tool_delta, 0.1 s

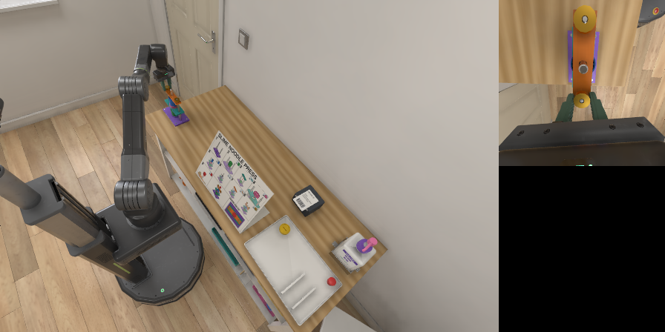R -381 978 1180, 0 100 1, -72 0 -70, 29. Base. Camera 1928, 9 83 55, 99 -11 0

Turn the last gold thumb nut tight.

R501501500500501556492 B500500500
